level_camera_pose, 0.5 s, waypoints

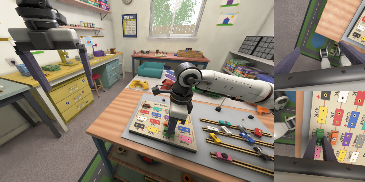R 147 361 254, 0 100 0, 33 0 94, 19. L -236 154 284, 0 100 0, 97 0 22, 128. Base. Camera 430, 0 53 85, 100 0 0
R537590314500600500533500594019 L441538321500600500597500522128 B500500500

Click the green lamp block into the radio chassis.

R537594314500600500533500594000
